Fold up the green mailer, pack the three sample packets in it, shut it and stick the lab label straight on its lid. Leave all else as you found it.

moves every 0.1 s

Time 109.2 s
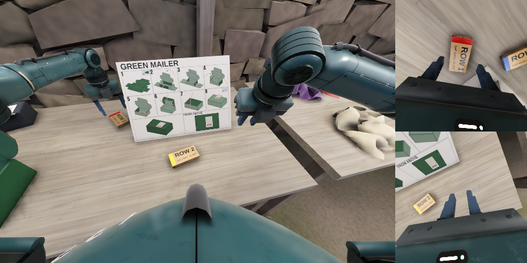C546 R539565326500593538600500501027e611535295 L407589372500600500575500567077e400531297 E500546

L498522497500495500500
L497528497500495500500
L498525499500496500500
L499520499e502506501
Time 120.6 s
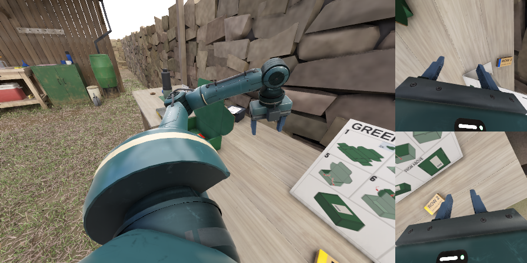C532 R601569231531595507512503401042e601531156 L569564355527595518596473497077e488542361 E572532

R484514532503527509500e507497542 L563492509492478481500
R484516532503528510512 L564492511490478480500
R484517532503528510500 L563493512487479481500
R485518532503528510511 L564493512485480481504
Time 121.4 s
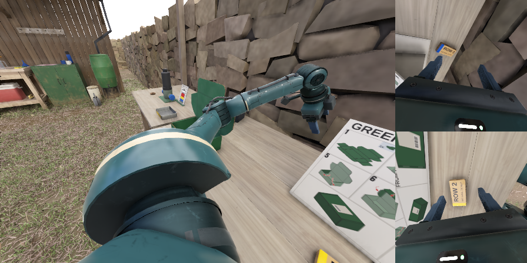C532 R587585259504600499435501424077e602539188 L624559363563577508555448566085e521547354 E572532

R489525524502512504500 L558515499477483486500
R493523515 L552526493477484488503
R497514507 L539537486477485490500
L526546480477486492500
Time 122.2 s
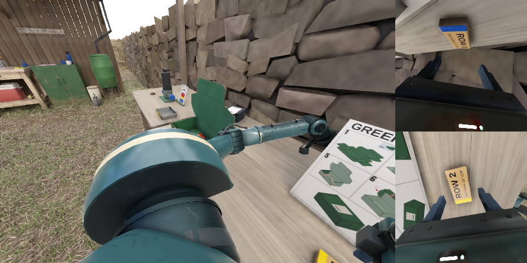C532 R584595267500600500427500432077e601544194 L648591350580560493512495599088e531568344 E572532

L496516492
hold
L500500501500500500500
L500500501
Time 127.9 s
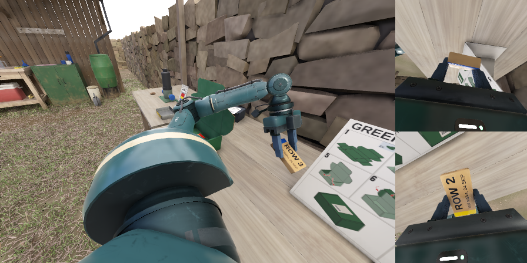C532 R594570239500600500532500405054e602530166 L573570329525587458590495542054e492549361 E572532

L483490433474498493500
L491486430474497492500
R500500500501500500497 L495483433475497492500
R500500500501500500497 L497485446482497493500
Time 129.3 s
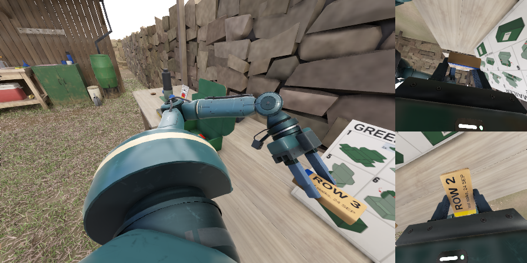C532 R594570239500600501533501406054e602530166 L569562293538559429588500547054e481548360 E572532

R500500500500500500497 B496511502
R500500500500500500497 B495514503
R500500500499500500497 B494516504
R500500501499500500497 B493518504
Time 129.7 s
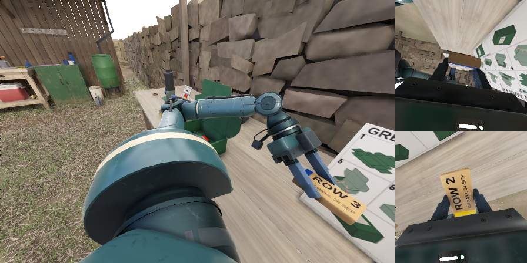C532 R594570239500600500533500406054e602530166 L569562293538559429588500547054e481548360 E572532

R500499500 B492521505
B491523505
B491525506
R500500500500500500497 B490527506
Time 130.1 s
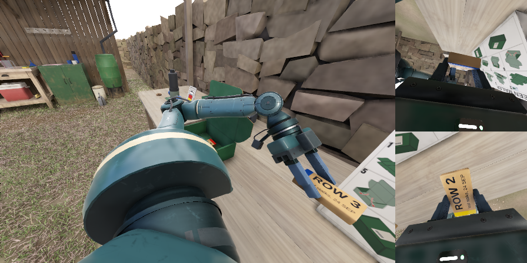C532 R594570239500600500533500406054e602530166 L569562293538559429588500547054e481548360 E572532

R500500500500500500497 B489529507
R499500500500500500497 B488531507
R499500500500500500497 B488532507
R500500500500500500497 B488534508
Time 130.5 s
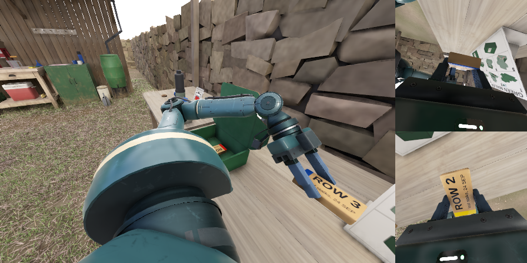C532 R594570239500600500533500406054e602530166 L569562293538559429588500547054e481548360 E572532

R500500500500500500497 B487535508
B487536508
R500500500500500500497 B486537509
R500500500500500500497 B486538509
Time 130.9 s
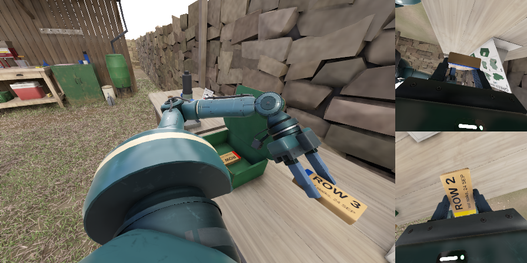C532 R594570239500600500533500406054e602530166 L569562293538559429588500547054e481548360 E572532

R500500500 B485539509
R500500500500500499497 B485539509
R500500500500500499497 B485540509
B485540509
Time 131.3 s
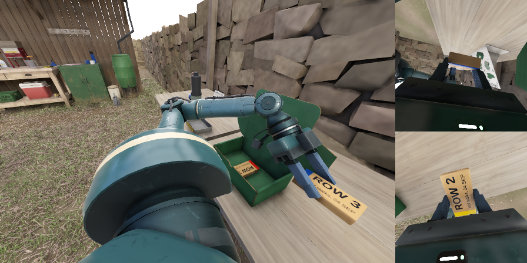C532 R594570239500600500533500405054e602530166 L569562293538559429588500547054e481548360 E572532

B485540509
R500499500500500500497 B485540509
R500499500501500500497 B485540509
B485539509
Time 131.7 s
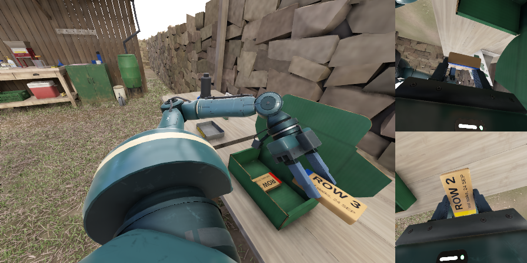C532 R594570239500600500533500405054e602530166 L569562293538559429588500547054e481548360 E572532

R500500500500500500497 B486538509
R500500500500500501497 B486538509
B486538509
R500500500500500500500 B486536508
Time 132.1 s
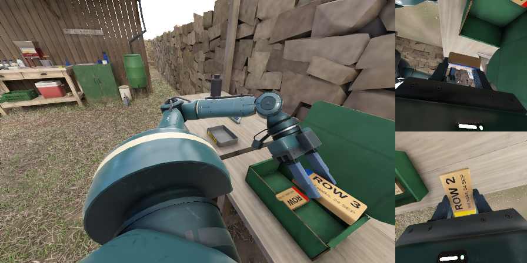C532 R594570239500600500533501406054e602530166 L569562293538559429588500547054e481548360 E572532

B487535508
B488533508
B488532508
B489530507
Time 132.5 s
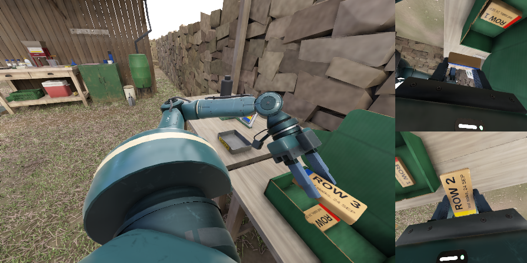C532 R594570239500600500533500406054e602530166 L569562293538559429588500547054e481548360 E572532

L500500499 B489529506
B490527506
B491525506
B492522505
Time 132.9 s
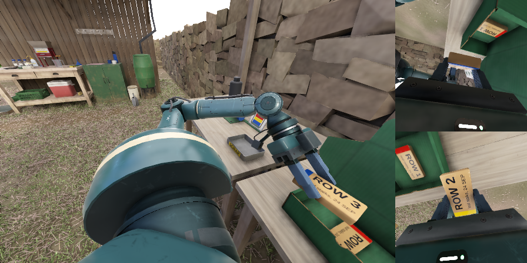C532 R594570239500600500533500406054e602530166 L569562293538559429588500547054e481548360 E572532

B492520504
B493518504
B494516504
B495514503
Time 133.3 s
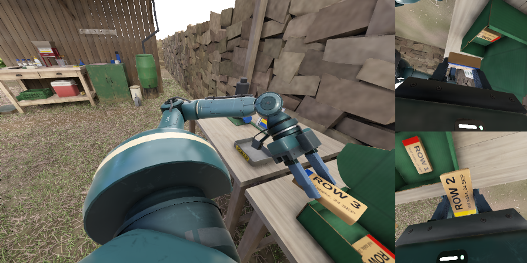C532 R594570239500600500533500406054e602530166 L569562293538559429588500547054e481548360 E572532

B496511503
B497508502
B498506501
hold
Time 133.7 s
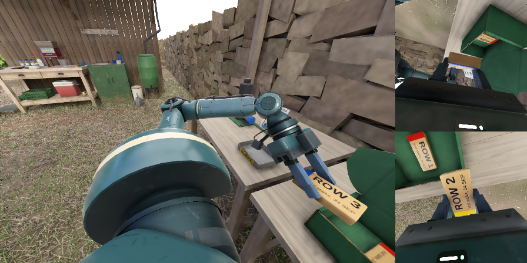C532 R594570239500600500533500406054e602530166 L569562293538559429588500547054e481548360 E572532

hold
hold
hold
hold
E499500
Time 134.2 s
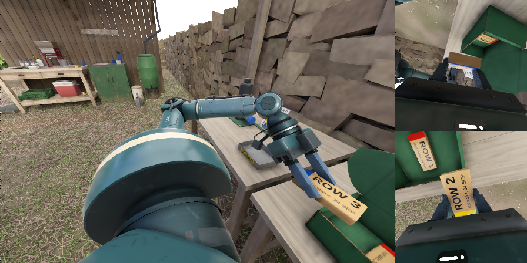C532 R594570239500600500533500406054e602530166 L569562293538559429588500547054e481548360 E572532

E488502
E464507
E432513
E399520
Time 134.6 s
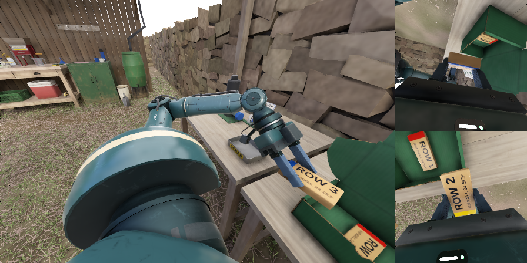C534 R592570250500600500544500410054e609530179 L561562301547559434582500558054e465547357 E565534

R500500500500500500497 E373525
R500500500500500500497 E357528
R500500500500500500497 E353528
R500500500500500500497 E360527
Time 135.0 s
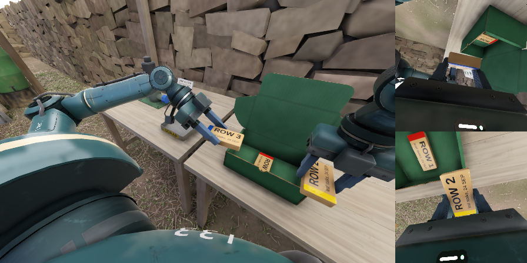C540 R565567296500600500586500449054e618527245 L511559322575559470537500593054e401545317 E532540

R500500500500500500497 E379523
R500500500500500500497 E408518
R500500500500500500497 E444511
R500500500500500500497
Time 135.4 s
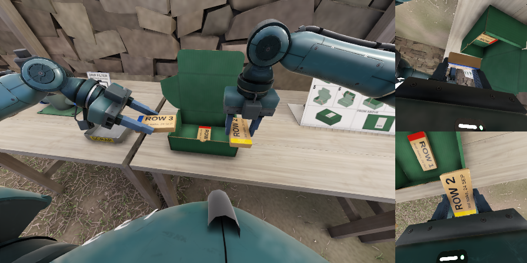C545 R530566318500600500600500491054e600525295 L470557317581559505493500600054e373543265 E506545

R500500500500500500497
R500499500500500500497
R500499500500500500497
hold
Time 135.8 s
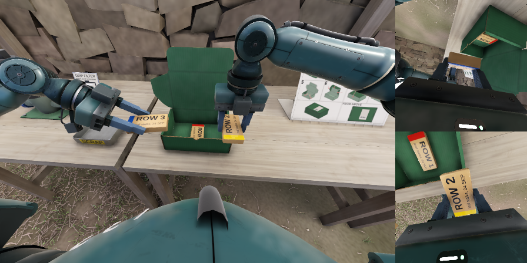C545 R527565319500600500600500495054e597525298 L467557316580559508490500599054e372543260 E504545

R500500500500500500497
R499500503500500500497
R495501522500500500497
R491504544
R488513555
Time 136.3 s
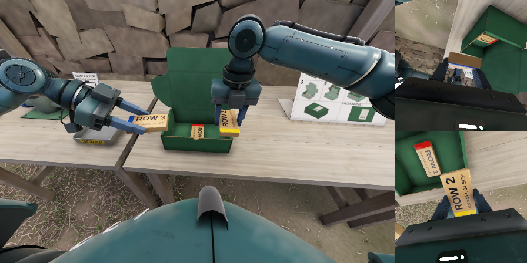C545 R525566328500600499600500494054e593526301 L467557316580559508490500599054e372543260 E504545

R488522555501501500500
R491526542
R495525527
R498516513501500500497
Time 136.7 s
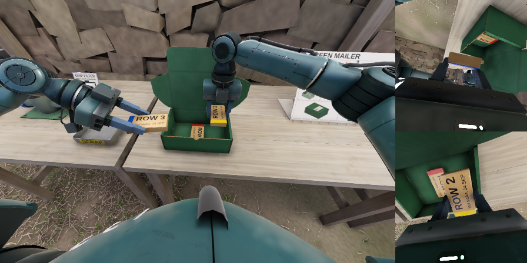C546 R521576346500600499600500494054e583531305 L467557316580559508490500599054e372543260 E504545

R499506504501500500497
R499501500500500500497
R500500500500500500500
R500500500
hold
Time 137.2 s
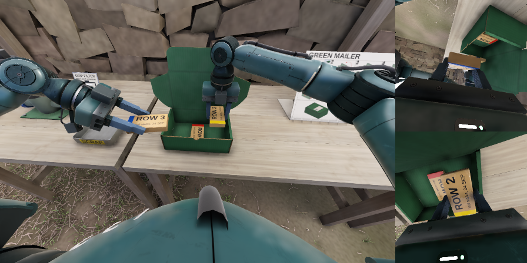C545 R521577347500600500600500493054e582532305 L467557316580559508490500599054e372543260 E504545

R500500500500500500497
R500500500500500500497
R500500500500500500497
R500501500500500500497
R499512500500500500497e500501500
R498526500500500500497
R498534500500500500497
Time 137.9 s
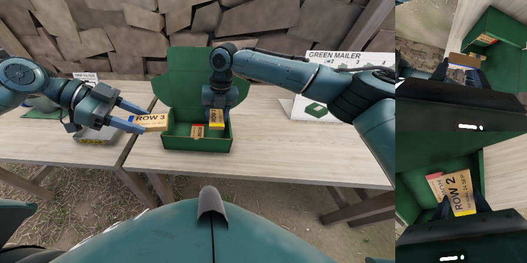C545 R520582347500600500600500493054e582533306 L467557316580559508490500599054e372543260 E504545

R499535500500500500497
R500535500500500500497
R500534500500500500497
R500525500500500500497
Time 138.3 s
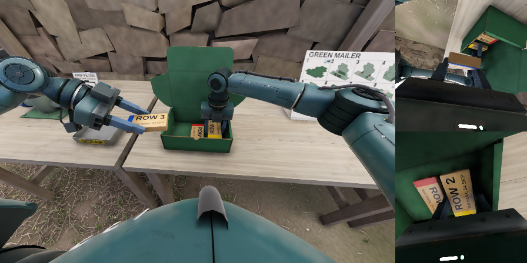C545 R520598347500600500600500493054e582541306 L467557316580559508490500599054e372543260 E504545

R500516500500500500508
R500507500
R500502500
hold
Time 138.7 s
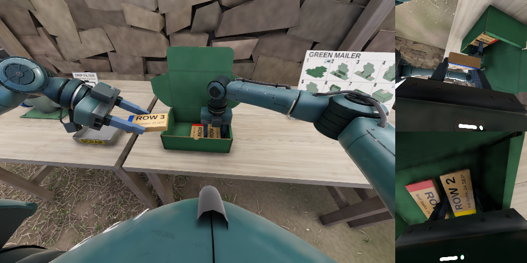C545 R520602347500600500600500493062e582543305 L467557316580559508490500599054e372543260 E504545

hold
hold
R501489500
R501477500
R500462501e500480501
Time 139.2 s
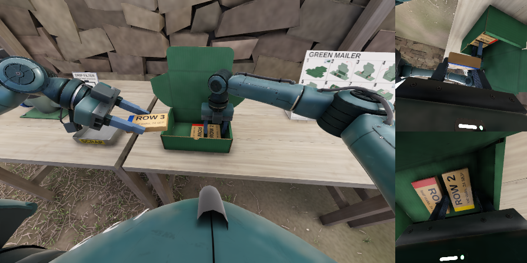C545 R520596347500600500600500493062e582541305 L467557316580559508490500599054e372543260 E504545

R501453500501499500500e502473499 L503499502
R505451500503494502500 L519496513500502500500
R511457500505488505497 L536494525500504500500
R517465501507481508500 L546501532500505500500
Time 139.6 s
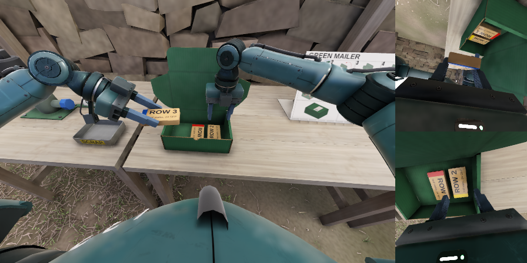C546 R523576347495600506600505506059e586532304 L477556324581559505494500600054e377549272 E504545

R520471501510475510497 L549510533500505500500
R522476501511473511500 L549518532500506500500
R524478502511473512497 L548522533501506500500
R526480504511473512500 L546526532501505500497
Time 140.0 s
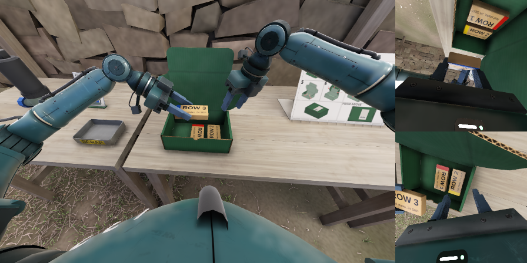C546 R533565348473595516587517546053e603533296 L498564338581559497503500600054e396557295 E504545

R526481505511473511497 L542529529501504500497
R527482506511473511500 L531529522501503500497
R528483508511472511497e520508483 L519526514500501500497
R527485510511473511500e514506487 L507516507
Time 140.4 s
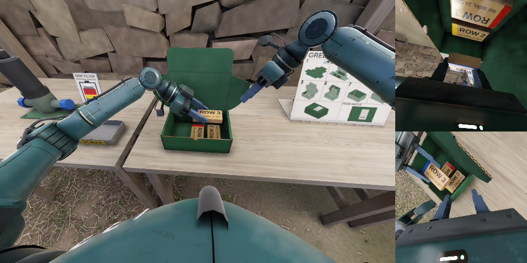C545 R545558351451586516558518579047e614537287 L510575346581559494507500600054e410562303 E504545

R526487512511473511497 L501506502
R526489515512473511500
R524492519512473510497
R516501526510476509500
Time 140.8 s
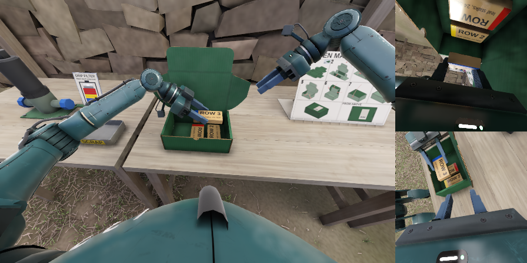C545 R556553359434575507520509597041e614540287 L510575347581559495507500600054e410563303 E504545

R506510530508481507497
R494518522505489504500
R486519511502496501497
R489513504
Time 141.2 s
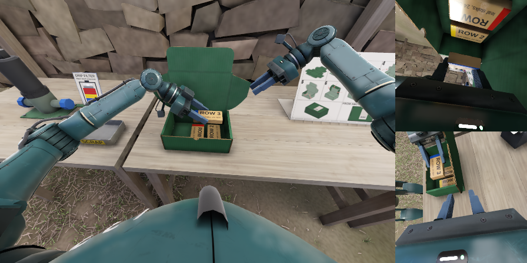C545 R554560366429570501506505600035e605542295 L510575346581559495507500600054e410563303 E504545

R496505501500500499497
hold
R500500500500500500497
hold
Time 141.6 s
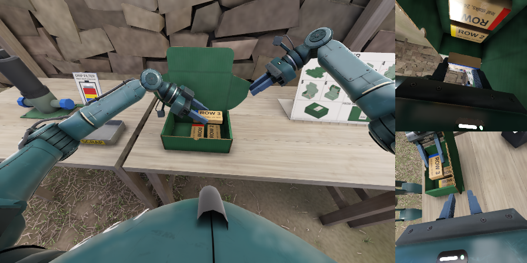C545 R553561366429571501506505600029e604542295 L510575347581559495507500600054e411563303 E504545

R500500500500500500497 L500503500500500500497
L501517500500500500497e498504497
L501533500
L500540500
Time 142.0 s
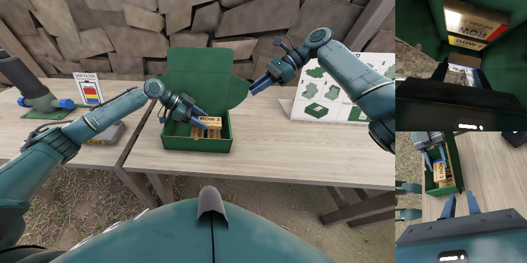C545 R553561366429571501506505600026e604543295 L510585347581559494507500600054e410565302 E504545

L500539500
L500529500
L500518500501500500514
L500507500
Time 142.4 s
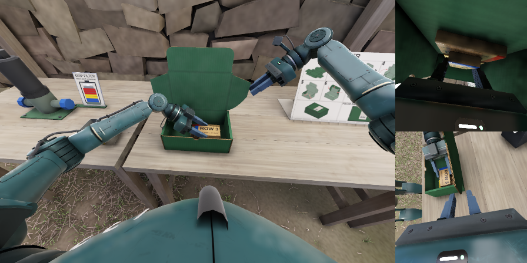C545 R553561366429571501506505600026e604543295 L510596347581559495507500600060e411571299 E504545

hold
hold
hold
hold
L500489500
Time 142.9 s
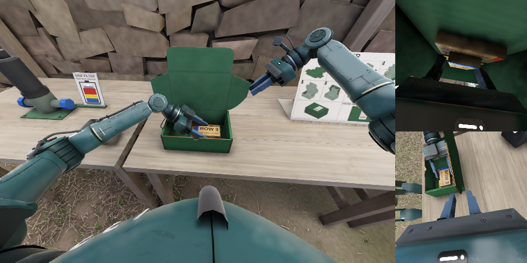C545 R553561366429571501506505600026e604543295 L510595347581559495507500600068e411571299 E504545

L500477500499499500500
L500463500
L499453500500501500500
L495450498504506500500
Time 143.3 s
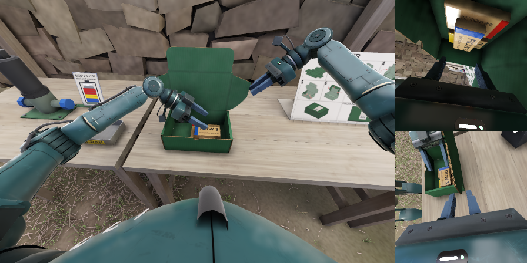C545 R553561366429571501506505600026e604543295 L510578347581559494507499600068e410565302 E504545

L491456494508513499495
L489465492512520498500
L488474492516526498496
L488478492518529498500e508486509
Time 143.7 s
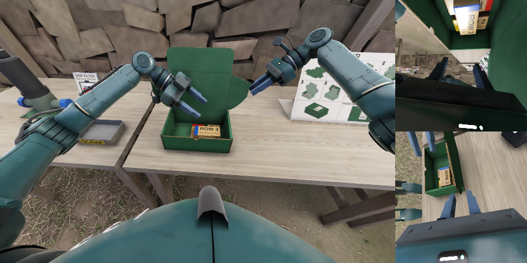C545 R553561366429571501506505600026e604543295 L505564343578560481538479590060e411559305 E504545

L486479493518530498496
L484480493518529498500
L484481494518529498496
L483481495518529498500
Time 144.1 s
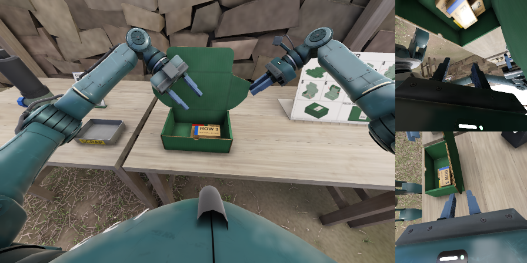C545 R553561366429571501506505600026e604542295 L498555340568565465570457557052e415553308 E504545

L482481495518529498496
L480482497518529498500
L480483498518529498497e503471505
L479484500518529499500e496463501
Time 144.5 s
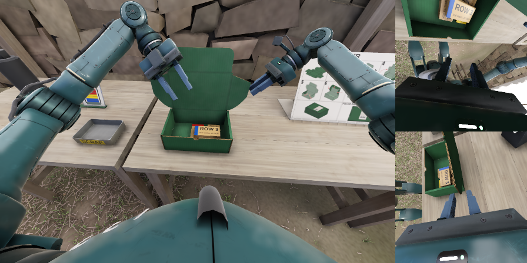C546 R553561366429571501506505600026e604543295 L489548339552574458584446509045e418544311 E504545

Re500500500 L477484502519529498496e496461500
R500500500 L477486504518529498500e498464499
L477487506518530498496e496465495
L477489509518529498500e497466495
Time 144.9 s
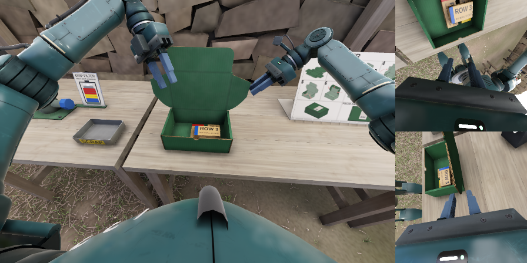C546 R553561366429571501506505600026e604543295 L479541341536584460575448458037e417528310 E504545

L477490512519529498496e497468493
L477494516519529498500e499472494
L478496519518530498496e499474492
L480498521518530498500e500477493
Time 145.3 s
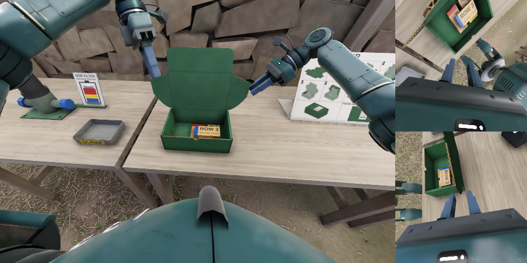C545 R553561366429571501506505600026e604543295 L470539348524593471546463419029e416515307 E504545

L483501522518529498497e499487495
L485504524519529498500e498497499
L486507527518529499500e499502500
L488511533515525499500e504504502
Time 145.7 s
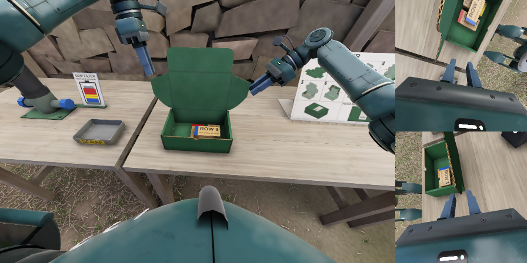C545 R553561366429571501506505600026e604542295 L463540359517598488507487401026e415512306 E504545

L489516538512519499500
L492518535507511499500
L495516528
L499510516
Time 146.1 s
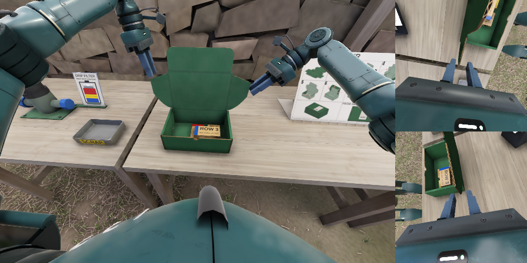C546 R553561366429571501506505600026e604542295 L460547372517598494493495400026e421516309 E504545

hold
hold
L500500500
R498502500501500500500 L500502500
